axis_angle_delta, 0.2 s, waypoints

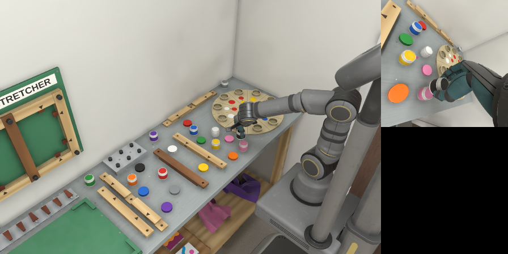R 390 17 86, -10 -14 -98, 82 -57 -1, 29, tips 13 17 104, 17 59 105, 3 59 105. Base. Camera -206 893 1019, 54 -53 -65, -71 -70 -1

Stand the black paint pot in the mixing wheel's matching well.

position: 0.8 -6.4 0.0; rotation: -0.04 -0.04 -1.00 9.0; gripper: 1.5; thumb: 0.1 1.8 -0.5; index: 0.0 -1.2 -0.3; middle: 0.0 -0.7 -0.2
